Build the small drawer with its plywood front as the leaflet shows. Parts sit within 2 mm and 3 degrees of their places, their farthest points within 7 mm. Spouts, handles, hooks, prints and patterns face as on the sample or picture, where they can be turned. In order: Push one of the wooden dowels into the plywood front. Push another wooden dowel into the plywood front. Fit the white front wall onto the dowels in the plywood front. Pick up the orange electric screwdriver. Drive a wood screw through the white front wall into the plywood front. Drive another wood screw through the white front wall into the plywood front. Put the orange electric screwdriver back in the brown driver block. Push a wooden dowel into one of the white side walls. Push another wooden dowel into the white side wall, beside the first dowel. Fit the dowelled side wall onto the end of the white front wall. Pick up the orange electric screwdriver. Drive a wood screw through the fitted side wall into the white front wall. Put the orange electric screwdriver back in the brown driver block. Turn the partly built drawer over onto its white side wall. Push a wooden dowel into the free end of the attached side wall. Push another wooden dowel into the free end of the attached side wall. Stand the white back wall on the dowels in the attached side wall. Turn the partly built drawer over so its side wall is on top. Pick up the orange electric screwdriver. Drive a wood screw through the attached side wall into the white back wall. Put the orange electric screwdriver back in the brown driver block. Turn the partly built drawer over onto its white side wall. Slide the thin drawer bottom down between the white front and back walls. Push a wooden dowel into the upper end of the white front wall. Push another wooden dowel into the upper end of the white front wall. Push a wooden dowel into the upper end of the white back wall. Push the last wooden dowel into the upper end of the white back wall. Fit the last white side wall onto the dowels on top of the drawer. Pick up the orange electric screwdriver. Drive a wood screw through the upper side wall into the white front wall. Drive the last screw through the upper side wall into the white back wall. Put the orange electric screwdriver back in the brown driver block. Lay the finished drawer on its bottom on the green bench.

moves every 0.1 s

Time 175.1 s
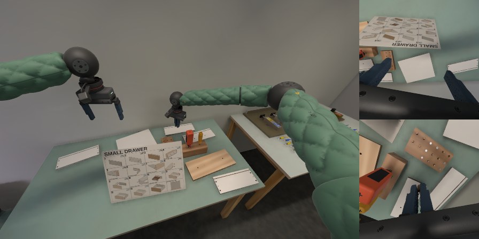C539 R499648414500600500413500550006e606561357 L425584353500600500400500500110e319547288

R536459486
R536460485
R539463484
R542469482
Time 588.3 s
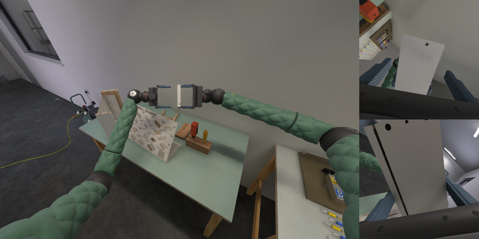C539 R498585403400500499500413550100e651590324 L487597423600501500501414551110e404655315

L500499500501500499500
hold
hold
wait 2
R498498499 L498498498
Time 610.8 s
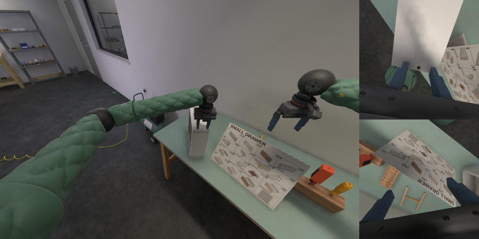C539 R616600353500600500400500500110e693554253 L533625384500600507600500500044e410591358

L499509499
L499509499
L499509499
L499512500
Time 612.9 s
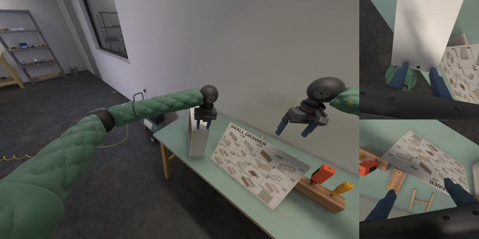C539 R626605350500600500401500511100e694556244 L533625383500600506600500500044e410590357

R540521482501514500464 L497485488511500499540
R542523482500515500500 L496492485515500500540
R541524485500515499500e500506475 L496497485517500500540e502496501
R542525487500515499500 L497502489517500500540e499496501
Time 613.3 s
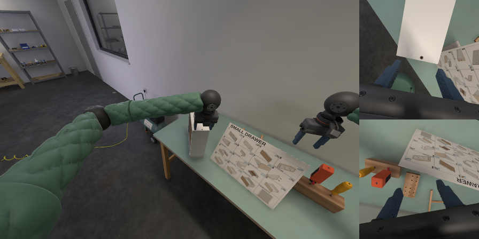C539 R646617344500600500406500534070e695557229 L532621378500596529600500500083e407587359

R543525488500515500500 L497506492516500500536
R543525486500514500500 L497509495516500500500
R542525485500514499500 L497512494518500500500
R541524485500515499500e498502484 L498514494519500500500
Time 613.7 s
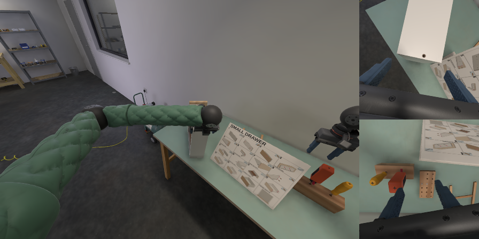C539 R662627339500600500414500551064e694558216 L531625376500587549600500500110e405586358

R541523485500515500500e498503486 L498515495519500500500
R538521486500513500500e498503490 L498515496517500500500
R535519488500512499500 L498513497516500500500
R526514492501509499500 L498510497512500500500
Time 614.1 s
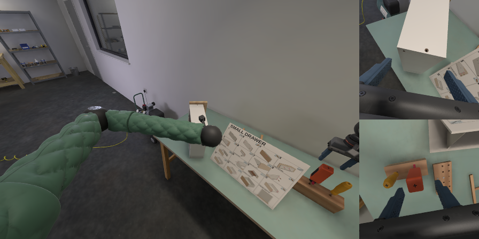C539 R680638333500600500427500569064e693559210 L530632375500570571600500500110e406588358

R516509494500506500500 L498506497508500500500
R507503497 L498502498504500500500
hold
L499499499
hold
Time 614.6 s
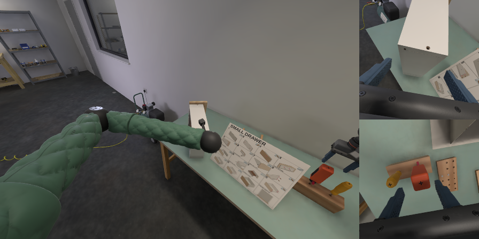C539 R683640332499600500430500571064e693559208 L530634375500567575600500500110e407589358

hold
hold
hold
L499500499
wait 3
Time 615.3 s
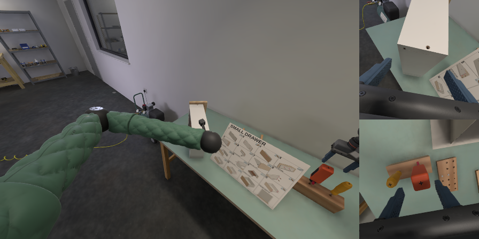C539 R683640333500600500430500571064e692559208 L530634375500567575600500500110e407589358

R498507500 L499503504501499500500
R498516501 L499508510
R498524501499500499500 L499512513
R498528500 L499512514
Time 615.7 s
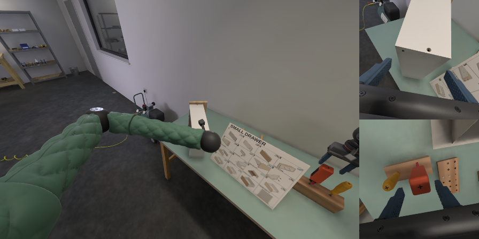C539 R683646333500600499430501571064e693559211 L530637378499566575600500501110e407590358

R498530500 L499512514
R499530498 L498510513
R499530498 L498508509
R498526498e501504517 L499505506
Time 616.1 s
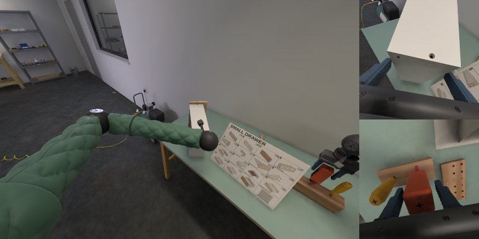C539 R683660333500600499430501571064e694558215 L530642384499566575600500501110e406592357

R498521498
R499513499
R499505499
R499500499
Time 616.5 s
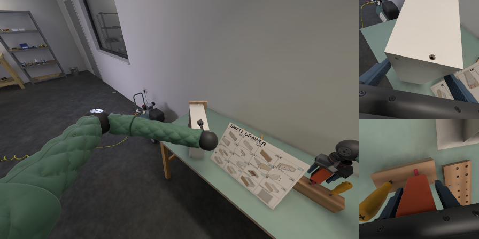C539 R682666333500600499430501571064e694559218 L530643385499566575600500501110e406592357

hold
L498499499500500500460
L499499499500500500460
L499499499500500500460
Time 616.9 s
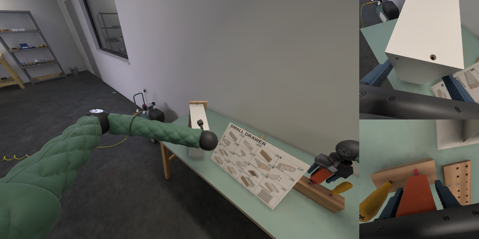C539 R683666333500600499430501571064e694559218 L530643385499566575600500501100e406592357

L499498499500500500460
R499498499500500500460 L499498499500500500490
R499498499500500500460 L499498499500500500490
R499498499500499500460 L499498499500500500490
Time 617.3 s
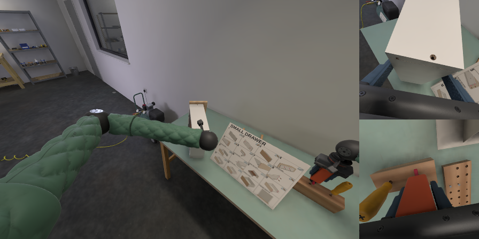C539 R683666333500600499430501571047e694559218 L530643385499566575600500501100e406592357

R499498499500499500460
R498498499500500500490
R498498499501500500490
R499498499501500500490
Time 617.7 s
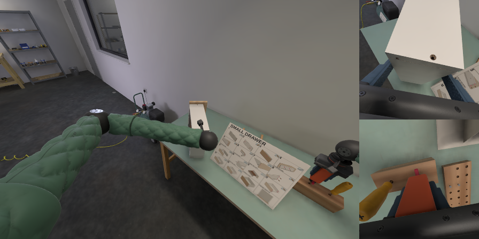C539 R682666333500600499429501571042e694559218 L530643385499566575600500501100e406592357

hold
R499498499
R499498499500500500500
hold
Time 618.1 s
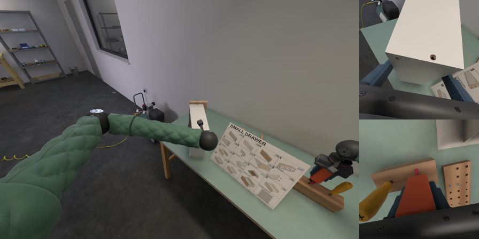C539 R683666333500600499429501571042e694559218 L530643385499566575600500501100e406592357

hold
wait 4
L499497499
hold
hold
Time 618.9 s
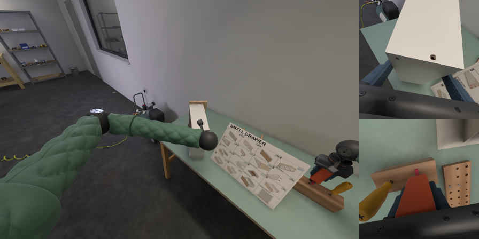C539 R683666333500600499429501571042e694559218 L530643385499566575600500501100e406592357

R499489499
R499480499
R499472499
R499470498
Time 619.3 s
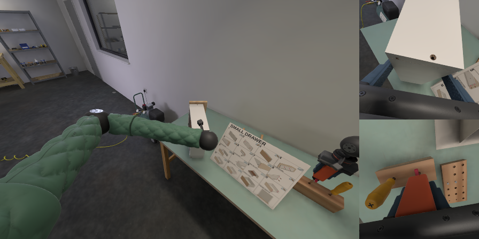C539 R683659333500600499429501571042e693558215 L530643385499566575600500501100e406592357

R499468498
R498469500e499503501
R497472507e501504509
R495476517e502503520
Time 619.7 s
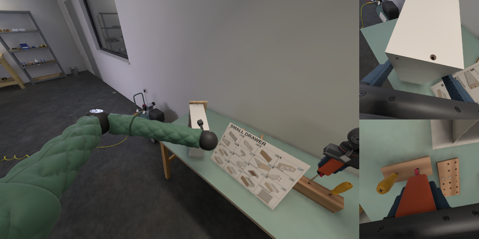C539 R682648335500600499429501571042e693559212 L530643385499566575600500501100e406592357

R491488531
R488496545501500500500
R485502552
R486502552
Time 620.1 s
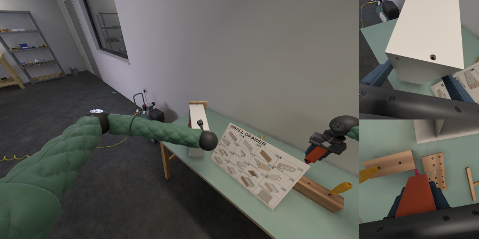C539 R677648354500600499429500571042e694559229 L530643385499566575600500501100e406592357

R487501547
R488500539
R492503523
R496506510
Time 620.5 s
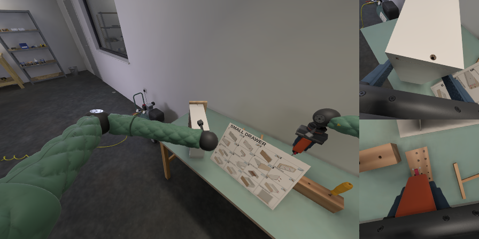C539 R674649367500600499429500571042e693559246 L530643384499566575600500501100e406592356

R499504501
R499500499501500500500
hold
hold
hold
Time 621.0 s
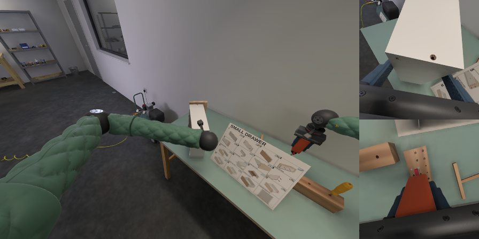C539 R674651368500600500429500571042e693560247 L530643384499566575600500501100e406592356

R499503499
R499510499
R499515498500500499500
R499515498
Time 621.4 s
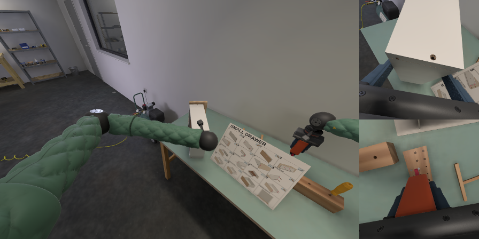C539 R674656368500600500429500571042e693560249 L530643384499566575600500501100e406592356

R499509499
R499504499
R499501499
R499502498
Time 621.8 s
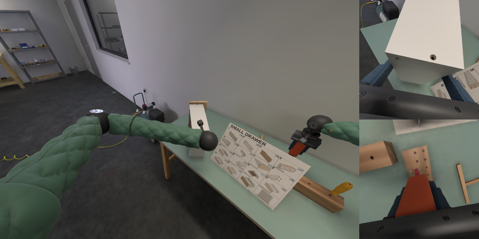C539 R674659369501600500429500571042e693561250 L530643384499566575600500501100e406592356

hold
hold
hold
hold
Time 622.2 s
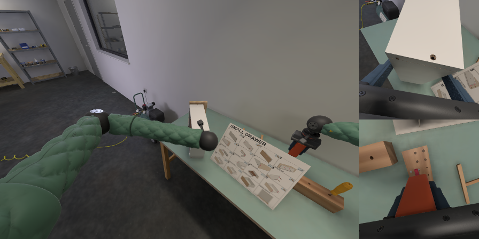C539 R674660369501600500429500571042e693561250 L531643385499566575600500501100e406592357

R499491499
R499483499
R498474500
R497469500
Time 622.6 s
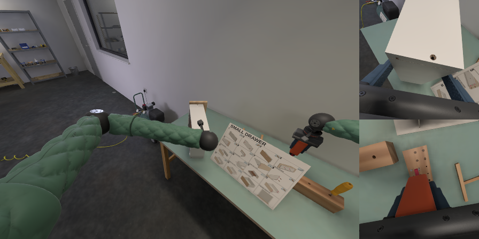C539 R674655369501600500429500571042e693560248 L530643384499566575600500501100e406592356

R492468505500502500500
R486467511500503500500
R478465519500504500500
R473462525501505500500e494494533 Le506501501
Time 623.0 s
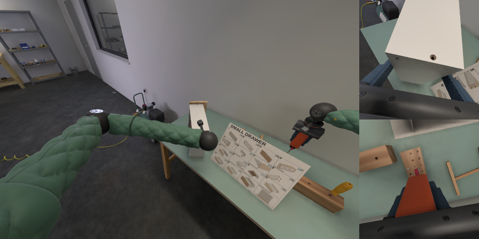C539 R670644372501600500431500573042e693559251 L530643384499566575600500501100e406592357

R469460528501506500500
R468458529501506500500
R468460528500506500500
R470461527500506500500
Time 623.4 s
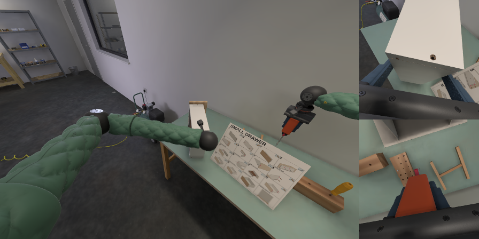C539 R656626386501600501439500579042e690556263 L530643384499566575600500501100e406592356

R469459528501506500500
R470460527501505500500e486488541
R469459528501505500500
R469459528501506500500
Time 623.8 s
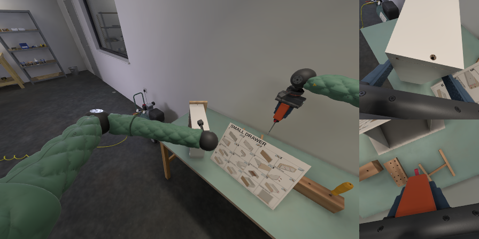C539 R645612396500600501445499583042e686551277 L530643384499566575600500501100e406592356

R470460527501506500500
R469460527501506500500
R469460527501506500500
R469459528501506500500e476483542
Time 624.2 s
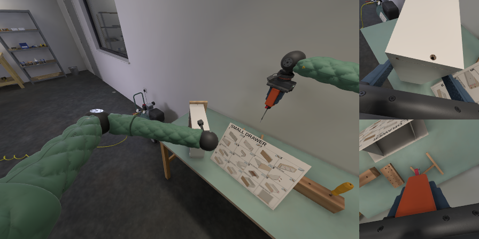C539 R633596409501600502452498588042e679546291 L531643384499566575600500501100e406591356

R468462527501506500500
R464463526501506500500
R460467524501506500500
R456472521501506500500
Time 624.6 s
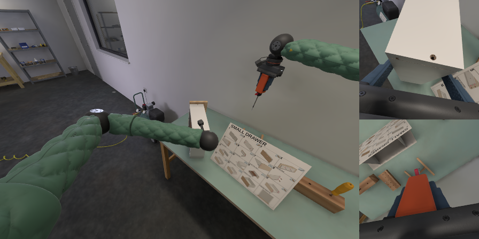C539 R619581421501600503460497592042e670539305 L531643384499566575600500501100e407591356

R451478518501507500500
R447484516501508500500e468490537
R445490513501508501500e468493536
R444493510501507501500e468495534
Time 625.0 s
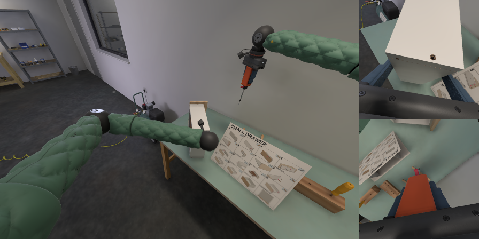C539 R599574429501600504471497595042e659534317 L531643383499566575600500501100e407591356

R444496508501507500500e468497532
R444497508501507500500e465496533
R444497508500507501500
R444497507500507501500
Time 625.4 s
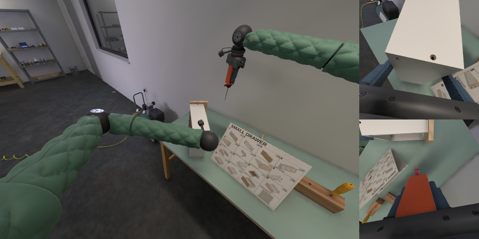C539 R573573433501600505482496598042e648531329 L531643383499566575600500501100e407591356

R444497507501507500500
R443497508501507500500
R444497508501507501500
R445498507501507501500e458500527
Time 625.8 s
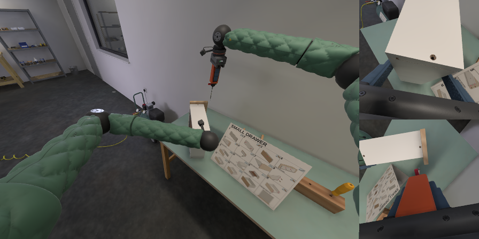C539 R550573437500600505493495600042e633530339 L531643383499566575600500501100e408591356

R453498506501506500500e461499523
R461498504501504500500e465500520
R477503503501503500500
R489507501
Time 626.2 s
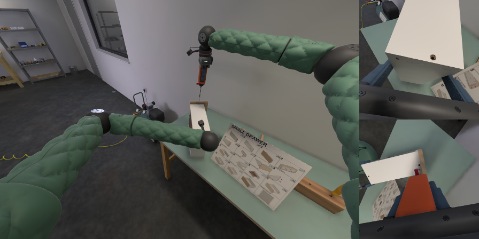C539 R534575440501600506499494600042e623529345 L532643383499566575600500501100e409592355

R498505499
hold
hold
hold
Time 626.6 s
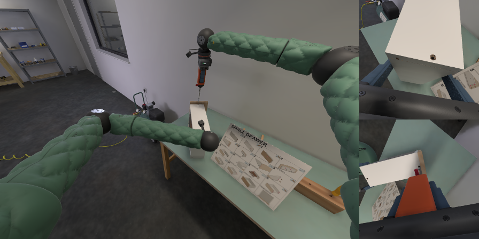C539 R534577440501600506500494600042e622530346 L532643383499566575600500501100e408592355

hold
hold
hold
R499503499
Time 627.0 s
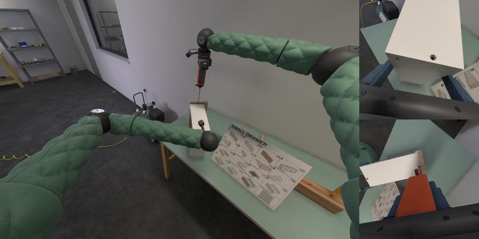C539 R534577440501600506500494600042e622530346 L532643383500566575600500501100e408592355

R499510499
R499512499500500501500
R500510500
R500506499
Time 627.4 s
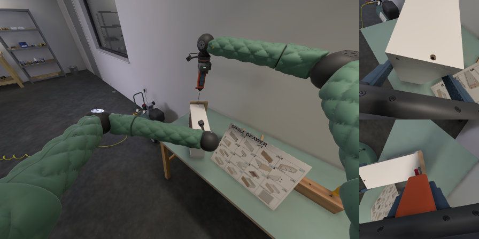C539 R534582441500600506500494600042e623532346 L532643383499566575600500501100e408591355

R499503499
R498501499
R498500499
R498499498
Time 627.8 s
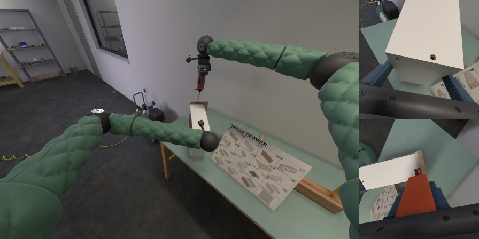C539 R534584441500600506500494600042e623533346 L532643383499566575600500501100e408592355

hold
hold
hold
R499501499
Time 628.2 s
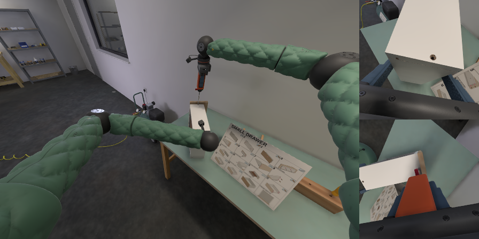C539 R534584441500600506500494600042e623534346 L532643383499566575600500501100e408592355

R499505499
R499506499
R499505499
R498502498
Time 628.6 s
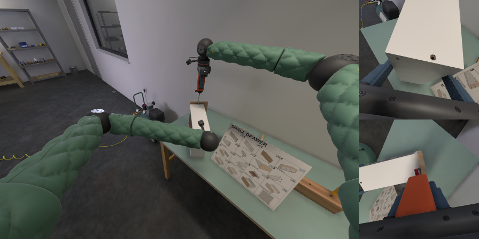C539 R534587441500600506500494600042e623535346 L532643383499566575600500501100e408592356

R498501498
hold
hold
hold
